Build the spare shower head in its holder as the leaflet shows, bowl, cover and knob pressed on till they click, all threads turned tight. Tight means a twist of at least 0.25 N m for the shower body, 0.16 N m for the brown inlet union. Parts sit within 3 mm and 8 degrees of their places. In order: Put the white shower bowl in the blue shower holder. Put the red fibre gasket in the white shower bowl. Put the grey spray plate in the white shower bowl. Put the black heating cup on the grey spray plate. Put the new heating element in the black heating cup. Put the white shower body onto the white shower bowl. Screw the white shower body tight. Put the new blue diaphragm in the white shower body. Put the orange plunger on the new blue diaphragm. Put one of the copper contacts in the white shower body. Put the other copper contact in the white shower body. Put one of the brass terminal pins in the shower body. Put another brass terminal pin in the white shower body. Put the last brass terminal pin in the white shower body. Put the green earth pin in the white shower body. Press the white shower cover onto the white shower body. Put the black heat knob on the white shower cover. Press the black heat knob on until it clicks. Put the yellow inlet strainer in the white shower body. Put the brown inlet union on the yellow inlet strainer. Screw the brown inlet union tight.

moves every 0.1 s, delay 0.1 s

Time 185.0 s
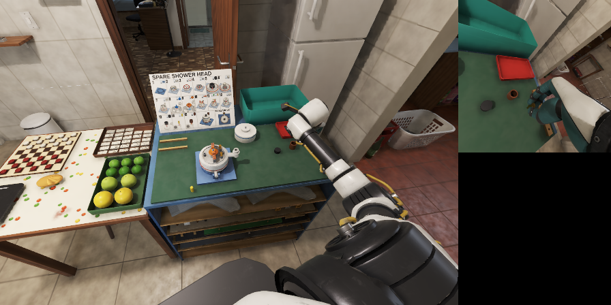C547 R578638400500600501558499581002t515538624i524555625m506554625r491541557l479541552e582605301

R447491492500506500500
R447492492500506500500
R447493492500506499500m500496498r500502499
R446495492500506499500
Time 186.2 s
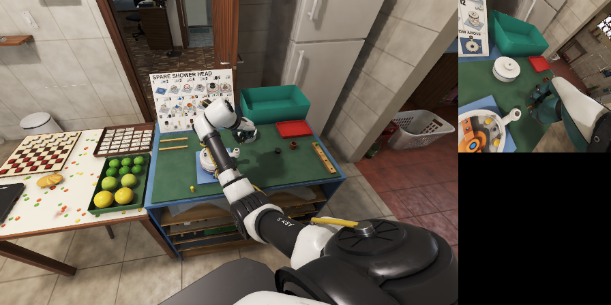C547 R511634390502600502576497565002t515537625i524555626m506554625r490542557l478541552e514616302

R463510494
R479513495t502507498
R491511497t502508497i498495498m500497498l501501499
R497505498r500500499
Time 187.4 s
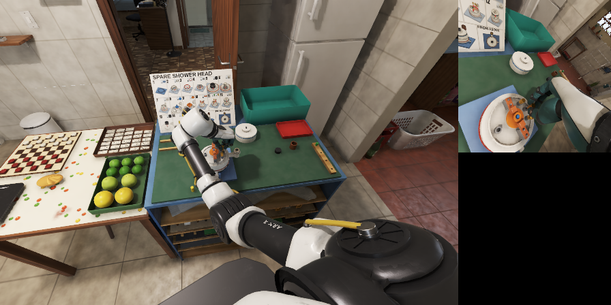C547 R495641388502600502578498563002t515538624i524555626m506554625r490542557l479542552e504614299

Rt501508497r500501499l500500499
R499498499
hold
Ri499494498
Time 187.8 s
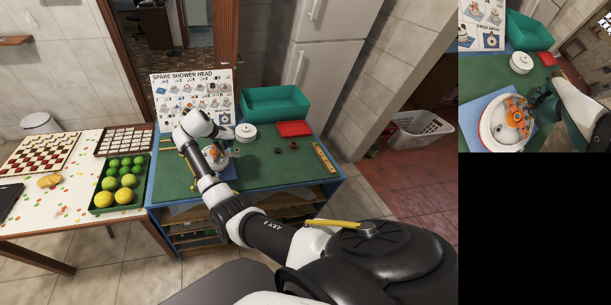C547 R495641388502600502578498563002t515538624i524555626m506554625r490543556l478542551e504614299

hold
hold
R500499499
hold
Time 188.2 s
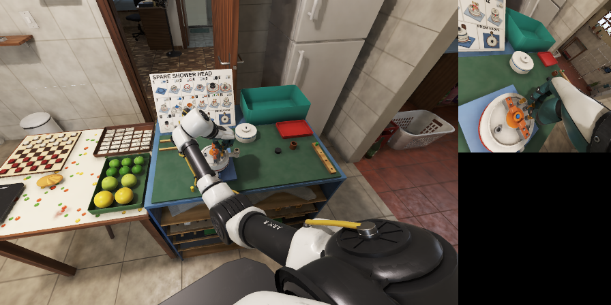C547 R495641388502600502577498563001t515538624i524555626m506554625r490543556l478542551e504614299

R500500499
R499501499
R499501499
R499501499
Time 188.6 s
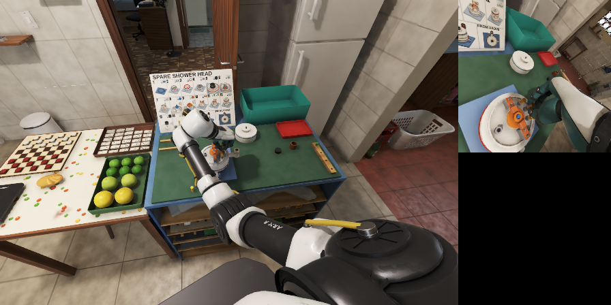C547 R495642388502600502578498563001t515538624i524555626m506554625r490543556l478542551e504614299

R500501499
R500502498
R500502498500501501500
R499503498
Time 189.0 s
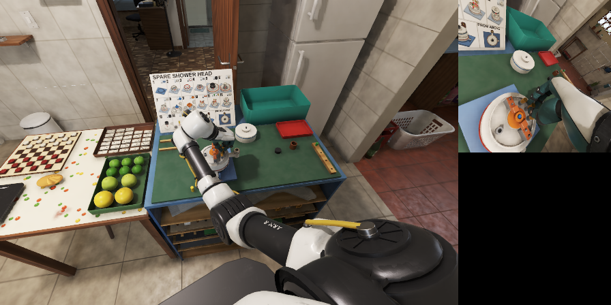C547 R495644388502600502578498563001t515538624i524555626m506554625r490543556l478542551e504614299

R500503499
R500502499
hold
R499498498
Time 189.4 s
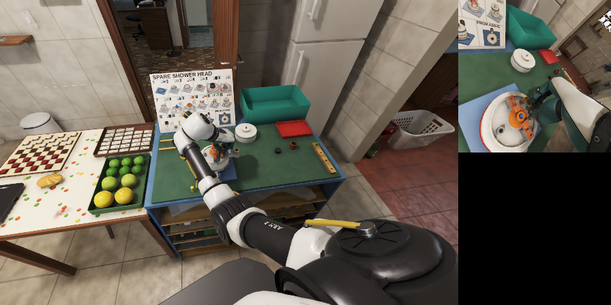C547 R495645389501600502578498562001t515538624i524555626m506554625r490543556l478542551e505614299

hold
R500498499
hold
hold
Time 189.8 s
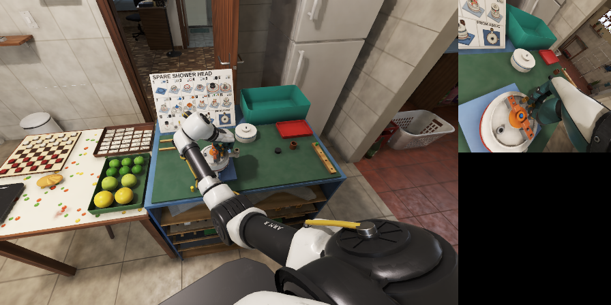C547 R495645388501600502578498562001t515538624i524555626m506554625r490543556l478542551e505614299

hold
Rt500505499i499496499m500499500
Rt500501500i500499500m500499500
Rt500498500i500502500m500502500
Rt500496500i500504500m500504500
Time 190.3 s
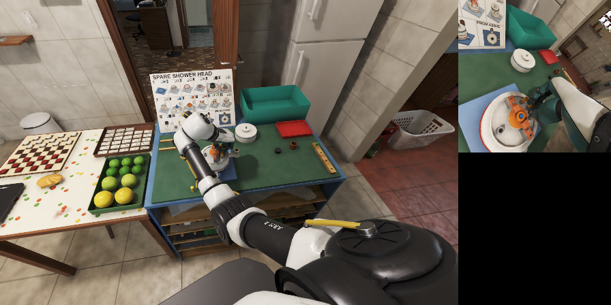C547 R495645388501600502578498562002t514537624i524555626m506554625r490543556l478542551e505614299

Rt500494500i500508500m500508500r500499501l500499501
Rt500494500i500508499m500508500r500500503l501497503
Rt501497500i500504499m500505500r500498506l501498505
Rr500499504
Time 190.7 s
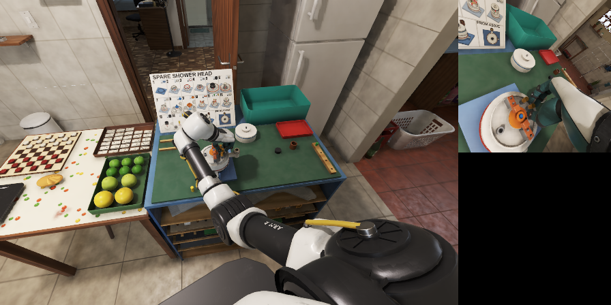C547 R495645388501600502578498562012t514533624i524560626m506559625r490543557l478541551e505614299

R499494498m501500500r500497504
R500483498r500498503l500500502
R507474498r500499503
R523474496r500500502l500500502
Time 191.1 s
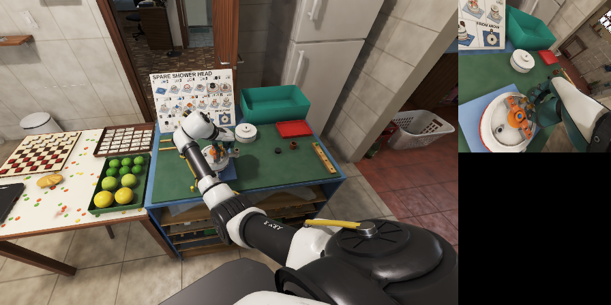C547 R495643388501600502578498562017t515531624i524563625m506563625r490540563l479539556e504614299

R539482493500501499500r500500502l500500502
R548493491500502499500r500500502
R551501490500503500500l500500502
R551505490500503500500
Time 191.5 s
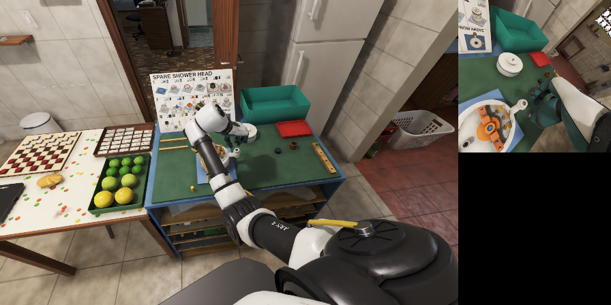C547 R510636386501600502579498561017t515531624i524563625m507563625r490540565l478539559e514618299

R552507491500504500500
R550508491499505500500
R549509491499505500500
R550511491500505500500
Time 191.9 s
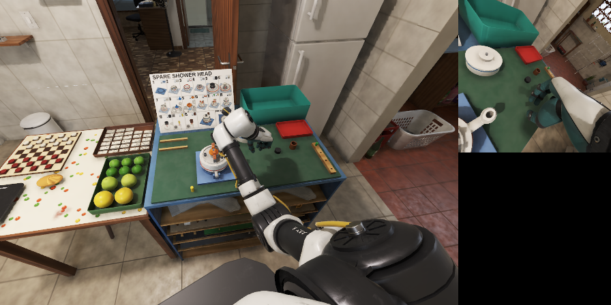C547 R532639383501600501582499557017t515531624i524563625m507563625r490540566l478539560e533624297

R551511490500505500500
R550511490499504500500
R549512491499504500500
R550513491500504500500
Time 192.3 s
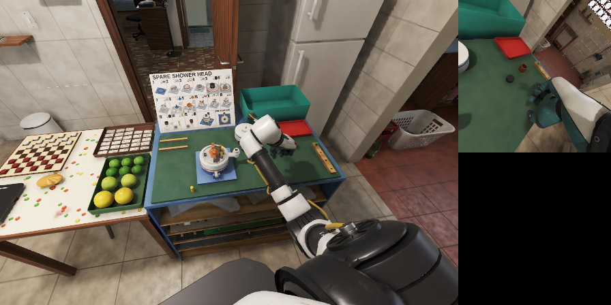C547 R554645379500600501586499551017t515531624i524563625m507563625r490540566l478539560e556623294

R549512492
R545511492500502500500
R539510492
R529507494
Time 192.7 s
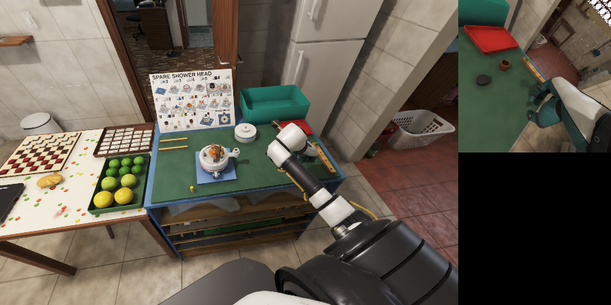C547 R575651376500600500588500547017t515531624i524563625m507563625r490540566l478539560e581615288

R519503497
R508500499
R501499499
hold
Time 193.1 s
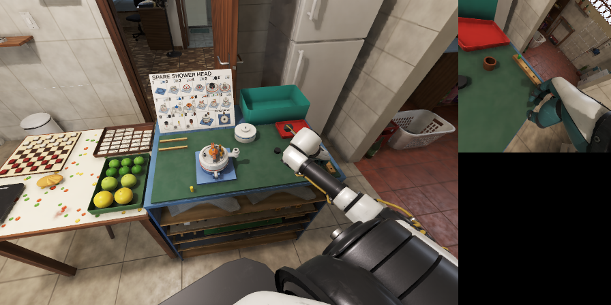C547 R584653374500600500588500547017t515531624i524563625m507563625r490540566l478539560e591607286

hold
hold
hold
R499499501
hold
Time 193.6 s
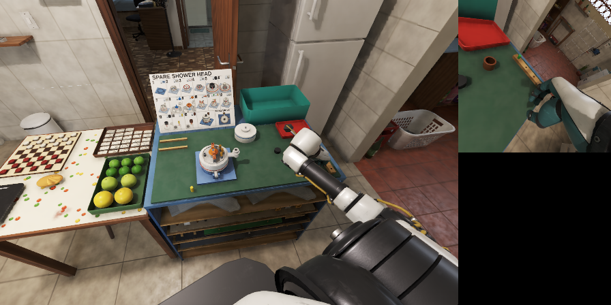C547 R584654374500600500588500547017t515531624i524563625m507563625r490540566l478539560e591607286

R499499500
hold
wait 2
B499498501
B498494504
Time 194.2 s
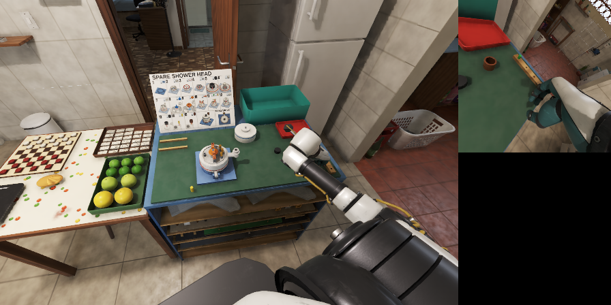C547 R584654374500600500588500547017t515531624i524563625m507563625r490540566l478539560e591608286

R500499500 B496490508
B494485511
B493481514
B491476517
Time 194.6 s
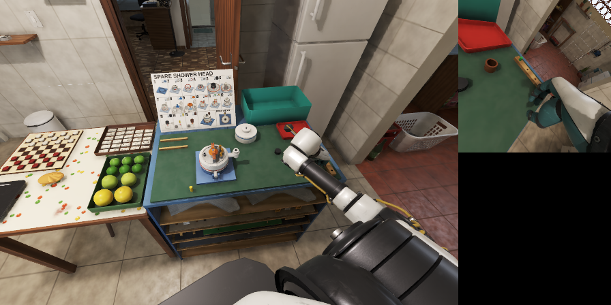C547 R585654375500600500588499547017t515531624i524563625m507563625r490540566l478539560e592608286

B489473520
B489470522
B488467525
B487465526
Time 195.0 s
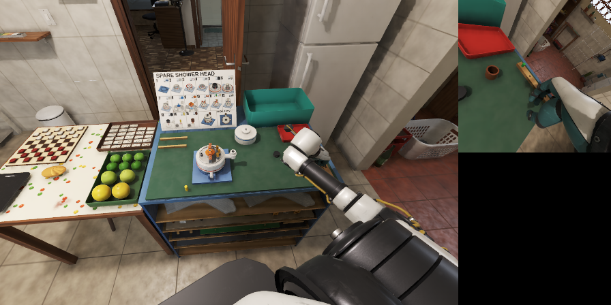C547 R584654375500600500588500547017t515531624i524563625m507563625r490540566l478539560e591608286

B486463527
B486462528
B485461529
B485462528
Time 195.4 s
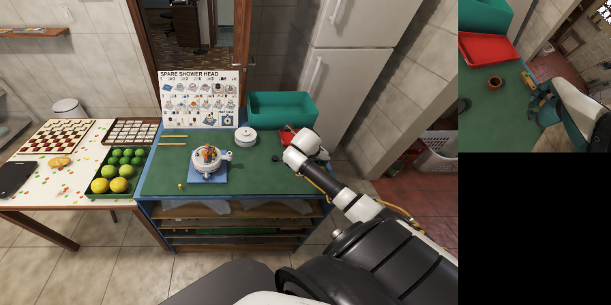C547 R584654375500600500588500547017t515531624i524563625m507563625r490540566l478539560e591608286

B486462528
B487464527
B487465526
B488467524
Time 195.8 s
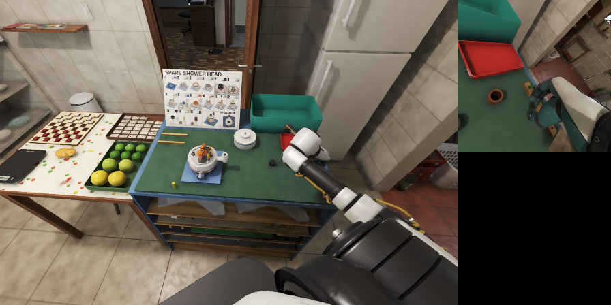C547 R584654374500600500588500547017t515531624i524563625m507563625r490540566l478539560e590608286

B489471521
B490475519
B491478517
B493482513
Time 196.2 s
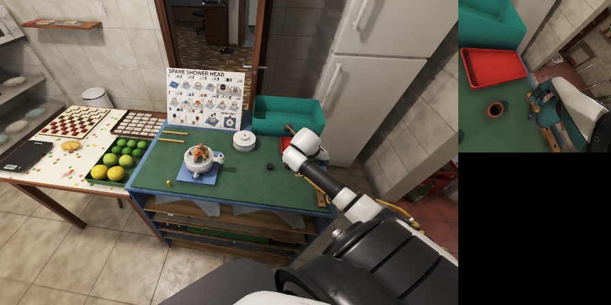C547 R584654374500600500588500547017t515531624i524563625m507563625r490540566l478539560e590608286

B495486510
B497491506
B498496503
hold
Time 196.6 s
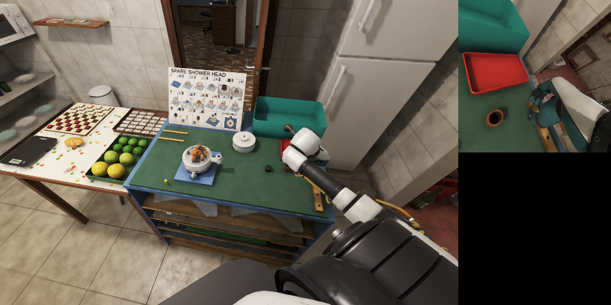C547 R583654374500600500588500547017t515531624i524563625m507563625r490540566l478539560e590608286

hold
hold
hold
R510500498500503500500
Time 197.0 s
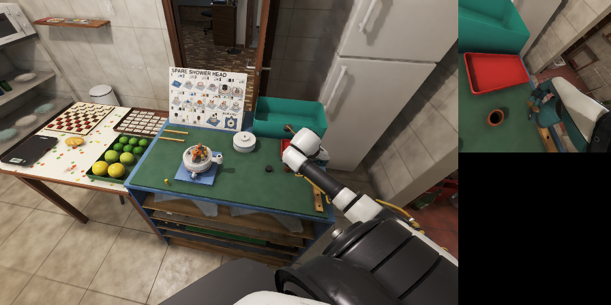C547 R584654374500600501588499547017t515531624i524563625m507563625r490540566l478539560e591608286

R519501495500506500500
R522503493500509500500
R520504494500510500500
R512507496500507500500
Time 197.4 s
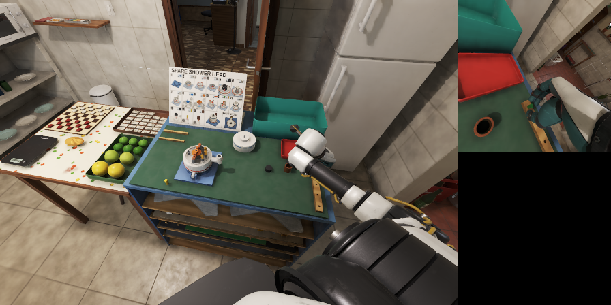C547 R590655373500600500592500539017t515531624i524563625m507563625r490540566l478539560e595603286

R505509498499503500500
R501507499
hold
hold
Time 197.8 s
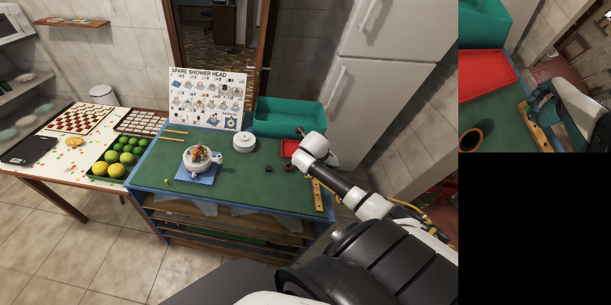C547 R594659372500600500594500533017t515531624i524563625m507563625r490540566l478539560e595604285

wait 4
R499498500
hold
hold
R499501499501501500500
R499505499
R499508499
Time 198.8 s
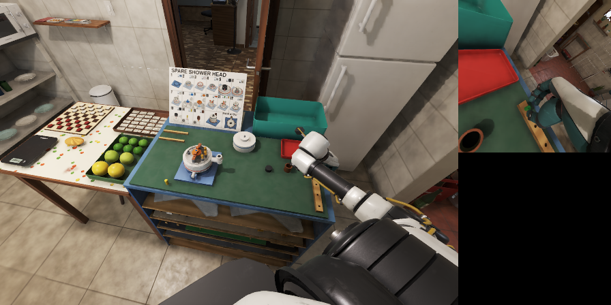C547 R594659372500600500594500533017t515531624i524563625m507563625r490540566l478539560e595604285

R499509500
R500508500
R499505500
R499502499
